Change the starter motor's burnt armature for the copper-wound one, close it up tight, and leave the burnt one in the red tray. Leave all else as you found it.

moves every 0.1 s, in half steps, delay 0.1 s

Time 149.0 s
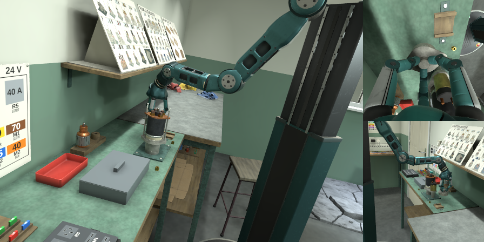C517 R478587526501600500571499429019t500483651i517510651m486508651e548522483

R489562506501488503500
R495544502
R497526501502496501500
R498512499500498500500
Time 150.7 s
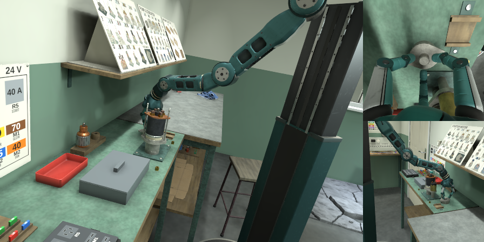C517 R475597527500600500577500436047t500467652i528516652m474515652e544518486

R507410464501500509500t500485500i515509500m484509500
R514408456502502512500i509505500
R522410453502504512500
R528410449t500498500m498501500
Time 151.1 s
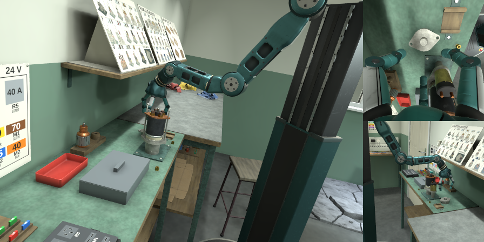C517 R476579520493600501576506435087t500448653i546526652m456526652e553525479

R531412448498502499500
R529414443496502494500
R525420437496500489500
R516424426498498490500
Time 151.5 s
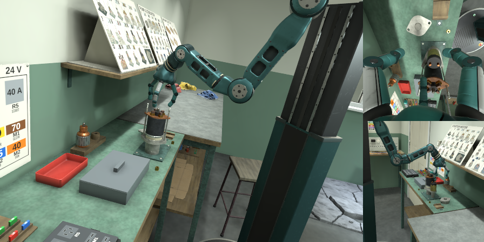C517 R483560509490600501575508434091t500446653i547527652m454527652e558529474

R511428420499498491500
R502432418499498491500
R495438426499498491500
R490450443501498494500
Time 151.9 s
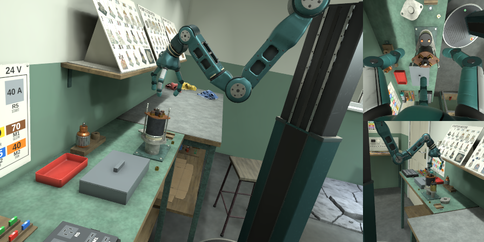C517 R486543491497600500576502435091t500446653i547527652m454527652e551526468

R492466464500498496500
R496484483
hold
R500500500
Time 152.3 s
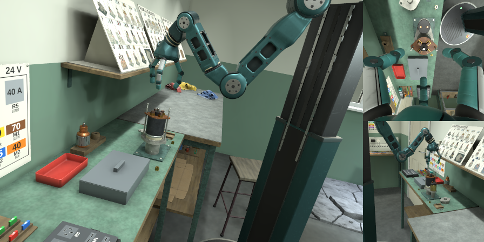C517 R485537484499600500577501436091t500446653i547527652m454527652e547524467

hold
hold
R500510500e498510499
R500526500e498526499
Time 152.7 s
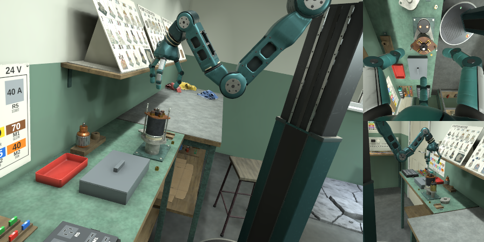C517 R485537484499600500577501436091t500446653i547527652m454527652e547524467

R500542500e500540500
R500550500e503546499
R500554500e505548498
R500550500e503546499
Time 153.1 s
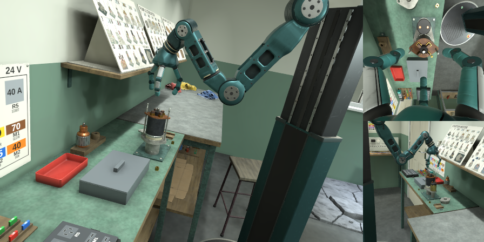C517 R485545484499600500577500436091t500446653i547527652m454527652e547532467

R500542500e498542499
R500528500e491538501
R500512500
hold
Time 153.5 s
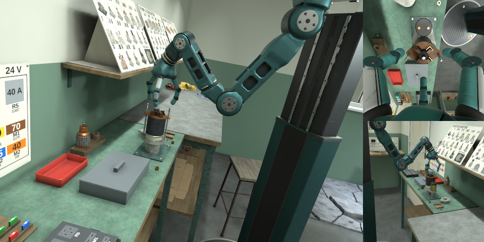C517 R485554484499600500577501436091t500446653i547527652m454527652e546542467

hold
hold
hold
R500510500
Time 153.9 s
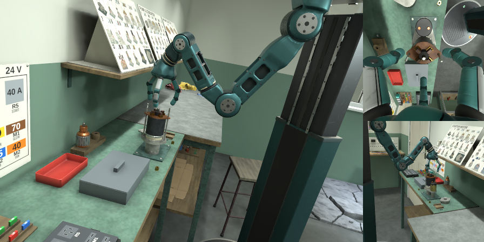C517 R485554484499600500577501436091t500446653i547527652m454527652e547541467

R500524500
R501540498501500498500
R501550498
R500548500
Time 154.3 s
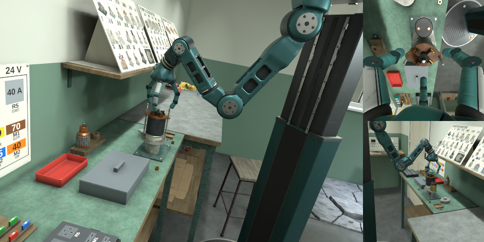C517 R485559484500600500577500436091t500446653i547527652m454527652e549543466

R500540500
R500528500
R500516500500502500500
hold
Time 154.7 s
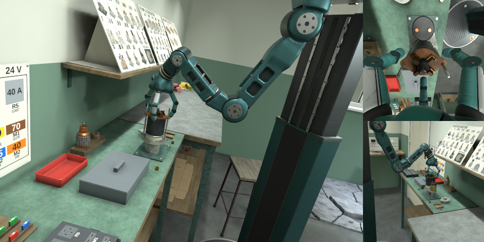C517 R485568484500600500577500436091t500446653i547527652m454527652e553545466

R500502500500500500500
R500500500
hold
Rt500503500i498499500m503499500
Rt500505500i496497500m504497500
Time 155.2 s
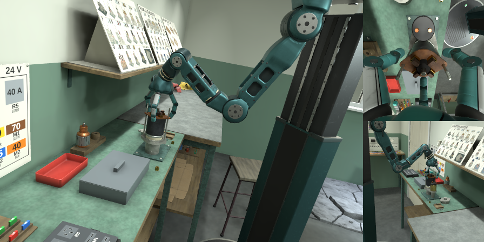C517 R485568484500600500576500435091t500446653i547527652m454527652e554545466

Rt500505500
Rt500505500i496497500m504497500
Rt500505500i496497500m504498500
Rt500505500i496498500m504498500
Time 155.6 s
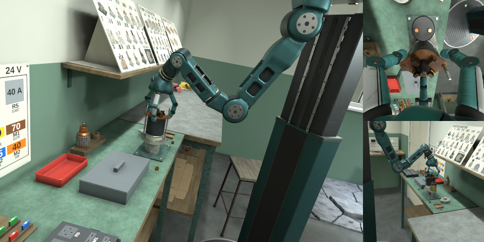C517 R485568484500600500576500435080t500452653i542524652m458524652e554545466

Rt500505500i496498500m504498500
Rt500501500i496497500m501500500
Rt500503499m504498499
Rt500510498i488493498m513492498
Rt500518496i480488494m522487494
Rt500519495i477487493m524486493
hold
R501496498
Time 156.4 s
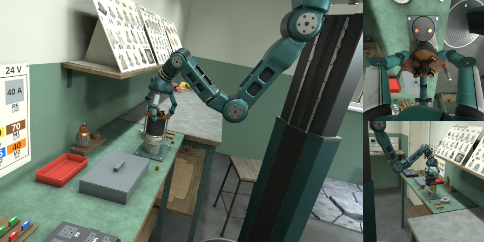C517 R485569484500600500576500435070t500458652i537522652m461523652e554545466

R501494498m524486493
R501490498
R501486498
R501480498
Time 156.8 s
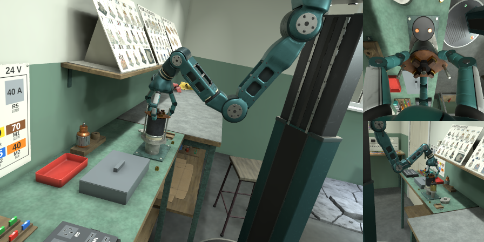C517 R485567484501600500576500435070t500458652i537522652m461523652e553545466

R501474498
R501468498
R502464501
R502462505500504500500
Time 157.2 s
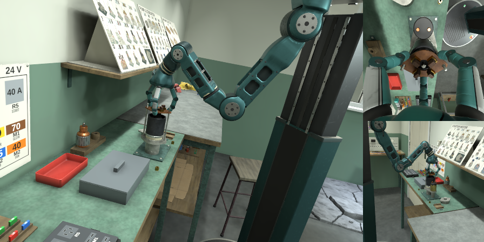C517 R485561484500600500576500435070t500458652i537522652m461523652e550543466

R503464512500510500500
R504472521500516500500t500516496i478489493m524486493
R504478530500520500500i478489493
R507488535500524500500i478489493
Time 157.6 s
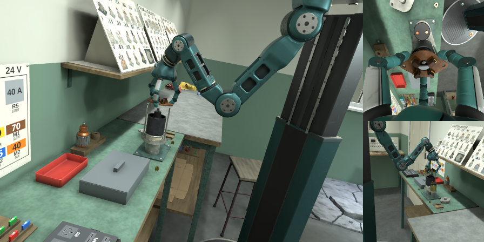C517 R485554488500600500569500428070t500458652i537521652m460523652e546541468

R505498539500528500500i478490493m524486493
R507506540501532498500i478490493
R508512538501532498500i478490493
R506520537500530500500i478490494
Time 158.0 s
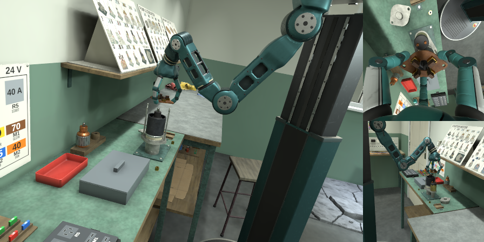C517 R487555496501600500554500416070t500458652i537521652m460523652e545540470

R507524535500530500500i478490494
R506528537500532500500i478490494
R502528536502532501500i478490494
R499528537502532501500i478491494
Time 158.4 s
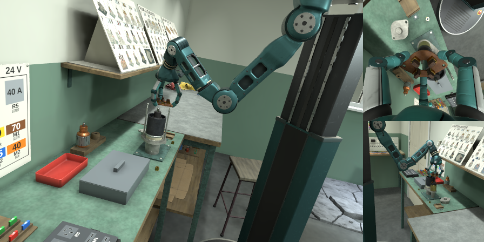C517 R488561505501600500530499405070t500458652i537521652m460523652e546540473

R499528539500530500500i478491494
R500528541500530500500i478491494
R502526542502530501500i477491494
R504528541502532501500i477491493
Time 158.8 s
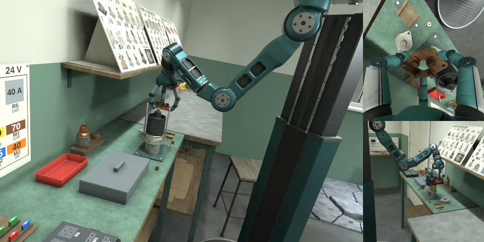C517 R488567513500600500507500400070t500458652i537521652m460523652e545539477

R508530543500532500500i477491493
R510532541500530500500i477491494
R513536540500530500500i477492494
R516542539500532500500i477492494
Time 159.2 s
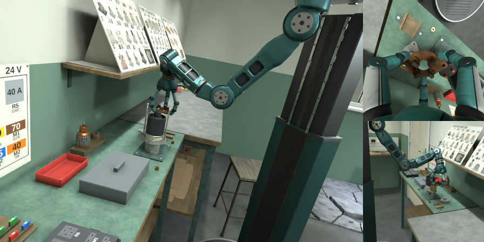C517 R490575522500600499484499401070t500458652i537521652m460523652e544538481

R518544538502532501500i477492494
R522548535503530499500i477492494
R523552532501530498500i477492494
R524554530500532500500i477492494
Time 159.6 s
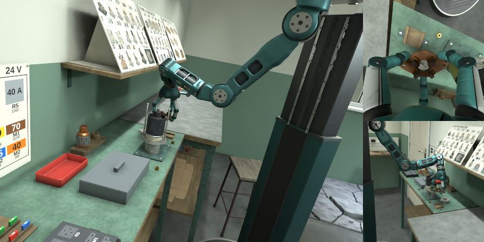C517 R494585530501600499462500408070t500458652i537521652m460523652e545537484

R524554530502532501500i477492494
R521554527502528501500i477492494
R520554524500526500500i477493494
R516550518500520500500i477493494
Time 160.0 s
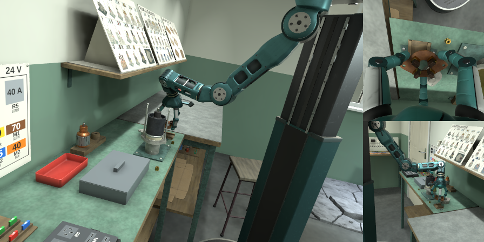C517 R498596535500600500445500417070t500458652i537521652m460523652e545537487

R514544513500516500500i477493494
R510536507500510500500i477493494
R506528502i477493494
R502520501i477493494
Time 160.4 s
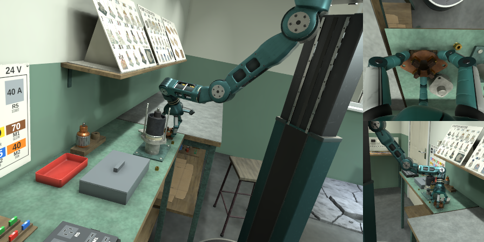C517 R501605538501600499436500423070t500458652i537521652m460523652e544535490

R500512500i477493494
R500506500t499515497i477493494
R500504500i477493494
Ri477494494
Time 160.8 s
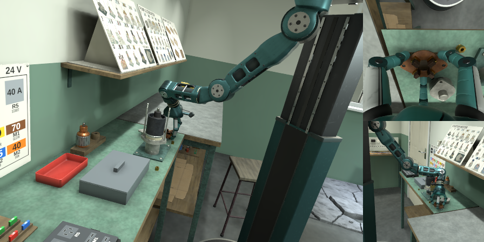C517 R501608538500600499436500423070t500458652i537521652m460523652e544534490

Ri477494494
R500502500500502500500i477494494
Rt499515496i477494494
R500502500500500500500t499515496i477494494
Rt500512497i483494496m518489495
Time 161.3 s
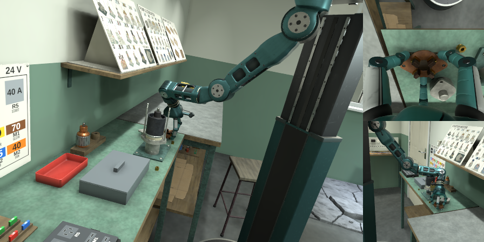C517 R501608538500600500436500423070t500458652i537521652m460523652e544534490

Rt500504499i494498499m506496499
Rt500499500i501500500m499500500
Rt500499500
Rt500498500i501501500m499501500
Rt500498500i502501500m499501500
Rt500493500i505503500m496503500
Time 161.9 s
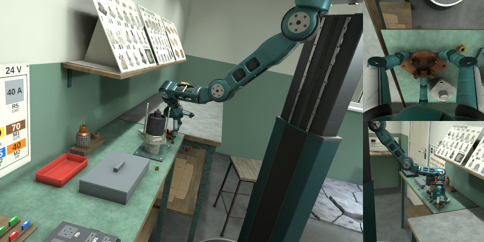C517 R501608538500600500436500423075t500456652i539523652m458524652e544534490

Rt500491500i508504500m493504500
Rm495503500
Ri504502500m498501500
R500498500
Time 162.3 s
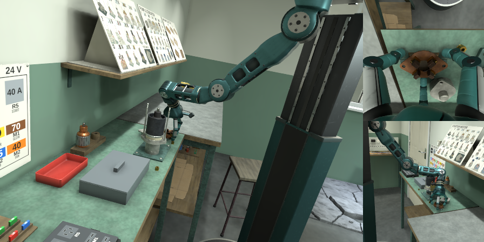C517 R501608538500600500436500423091t500447652i546527652m453527652e544534490

R500492500
R500482500
R501470498
R501464498
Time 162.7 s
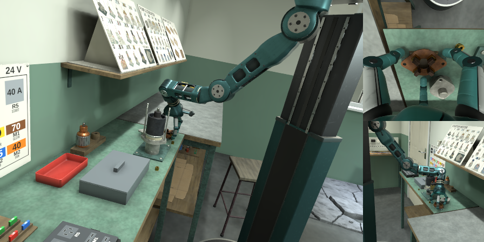C517 R501605538500600500436500423091t500447652i546527652m453527652e544535490

R500468500
R500476500
hold
hold
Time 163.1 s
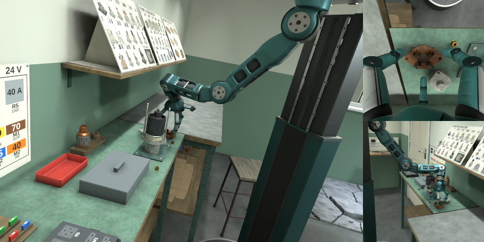C517 R501599538500600500436500423091t500447652i546527652m453527652e545536489

R500500500
hold
R498496499500498500500t500503500i497498500m503498500
R492486494500492500500t500509500i492496500m507496500
R484470487498482499500t500512500i489494500m511494500
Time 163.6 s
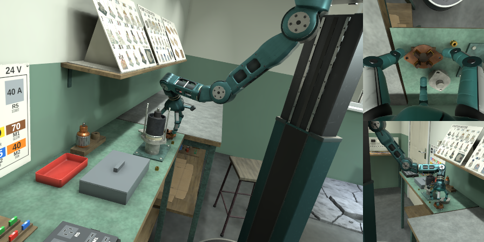C517 R500598537500600500438500422085t500450652i544525652m455526652e545536489

R474448474498468499500t500512500i489494500m510494500
R466430462500454500500t500511500i490494500m510494500
R464422447499446502500t500511500i490494500m510494500
R462422440498442504500t500511500i490494500m510494500
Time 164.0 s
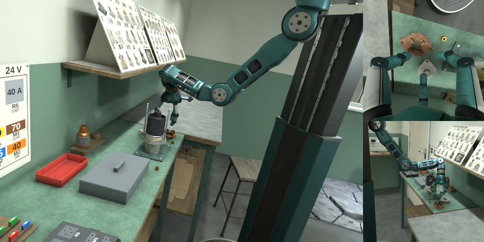C517 R494584530500600499465499406056t500465652i531518652m467519652e545537484

R462428436498442504500t500501500i499499500m501499500
R465434435500442504500t500504499i495497498m506497498
R477442436502444510500t500502500i498499500m502499500
R493448434504446517500i497498500m504498500
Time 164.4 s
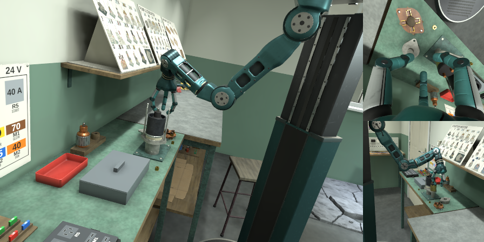C517 R487570516496600500507500400043t500471652i526515651m474515651e546540477

R505446433507446520500t500502501i498499501m503499501
R510444430507446520500t500502499i497499499m503498499
R504446425507446514500t500501500i499500500m501499500
R493454421511446505500t500502499i497499499m503498499
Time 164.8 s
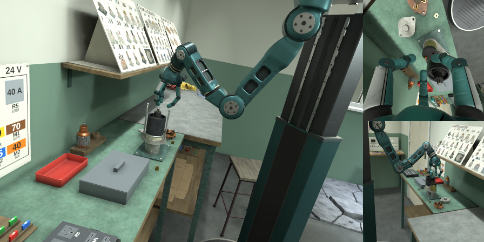C517 R488559503484599501541507409038t500473652i524514652m476514652e553544472

R484472421515448496500t500505499i494496498m506496498
R484490426518454488500t500500501i499500500m501500500
R490502443515466489500i502501501m498501501
R496508463512478492500t500497501i504502502
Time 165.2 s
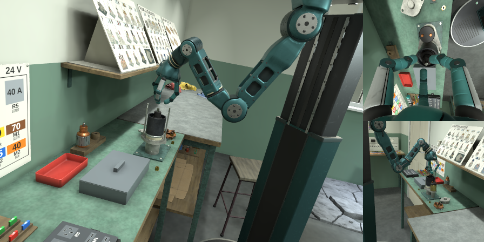C517 R485554486487599508572515433033t500474652i521512651m479512651e553545465

R501506483506490496500
hold
hold
hold
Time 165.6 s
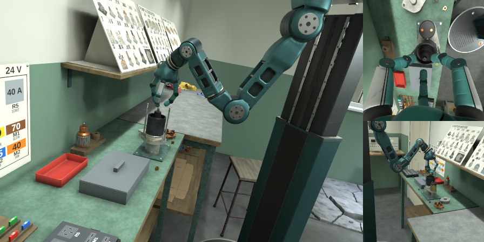C517 R485555483488599511576516437037t500473652i523514652m477513652e554545463

R500508500
R500516500
R500526500
R498534499497498501500
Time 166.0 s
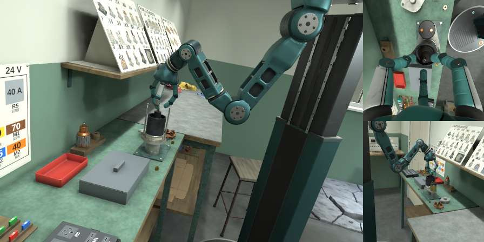C517 R485558483489599510576515436037t500473652i523514652m477513652e555546463

R498538499
R500534500500500500500
R500524500
R500514500
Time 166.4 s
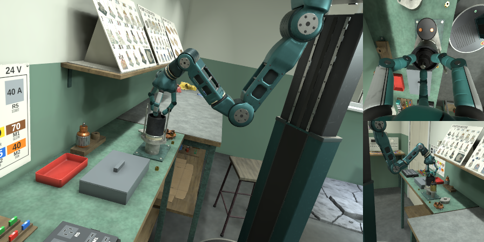C517 R485565483489599510576515437037t500473652i523514652m477513652e559547463

R500506500
hold
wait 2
Rt500505500i496498500m504498500
hold
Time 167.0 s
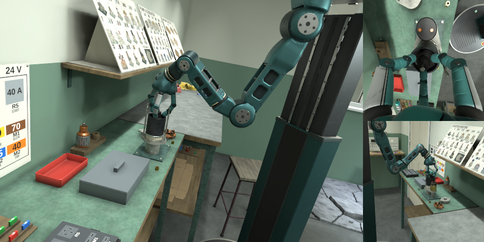C517 R485566483488599510576515437037t500473652i523514652m477513652e560548463

Rt500505500i496497500
Rt500505500i496497500m504498500
Rt500505500i496497500m504498500
Rt500505500i498499500m504498500
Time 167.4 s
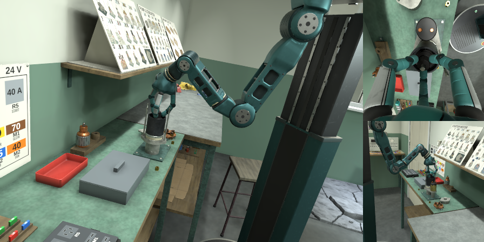C517 R485566483488599510576515437027t500479652i519511653m481511652e560548463

Rt500508497i490494495m509495496
Rt500524486i470483479m529483480
Rt500536473i457475459m542476460
Rt500531479i462478468m537479469
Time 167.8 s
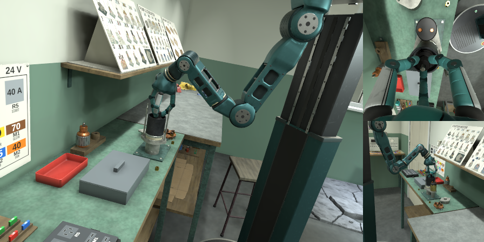C517 R484566483489599510576515437021t500482652i517510652m483510652e560548463

R502496501t500529481i463479470m535480471
R502490501m535480472
R500478500
R500464500t500532478i459477464m539478466
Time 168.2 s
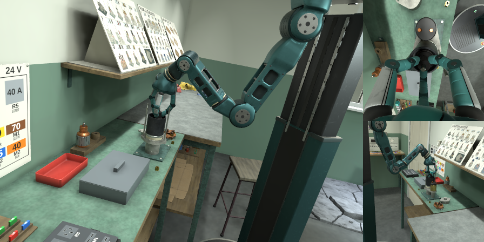C517 R485566483489599509576515437021t500483651i517510652m484509651e560548463

R500450500t500535474i456475458m542476460
R502434501t500538470i454473451m544475453
R500424500
R502422501500502500500m544475454
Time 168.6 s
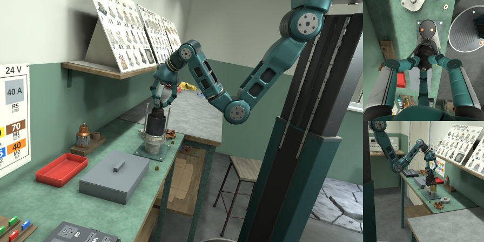C517 R485553484488599510576515437020t500483651i517510652m484509651e552544464

R505422504501508503500
R506424511504516506500
R507430520508526508500
R508436527512536507500
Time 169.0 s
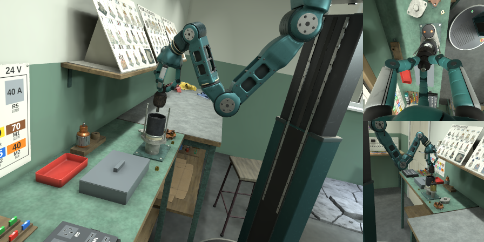C517 R485538486486598514567520429020t500483651i517510652m484509651e543539464

R505438528515540506500
R501436529515542504500
R499432528518542503500
R500428526518542503500
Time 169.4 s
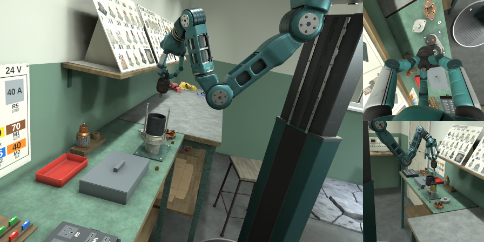C517 R486527492488596526546529416020t500483651i517510652m484509651e536535462

R502428525518542503500
R505426524518542503500
R507424525518542503500
R508422523518542503500
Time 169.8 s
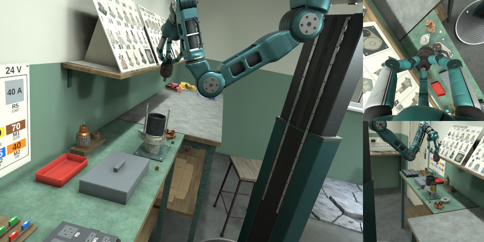C517 R486512498496591541517541411020t500483651i517510652m484509651e526525460

R508424523518542503500t500537471m545476453
R508426521518540503500m545476453
R510438517516532503500m545476453
R508454512513522501500m545476454
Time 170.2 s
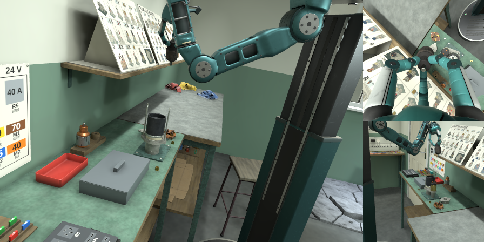C517 R488495504509585552488553416020t500483651i517510652m484509651e516512460

R506472507506514501500m545476454
Rm545476453
Rm545476453
Rm545476453
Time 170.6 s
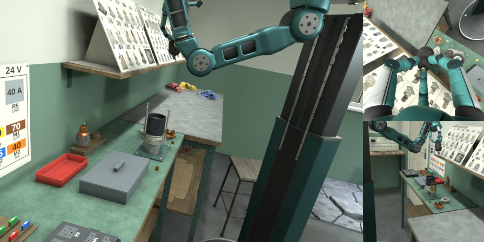C517 R489492505512583554482555418020t500483651i517510652m484509651e514509460

Rm545476453
R502494496502500501500m545476453
Rm545476453 B501500501
Rm545476453 B505500508
Rm545476453 B513500521
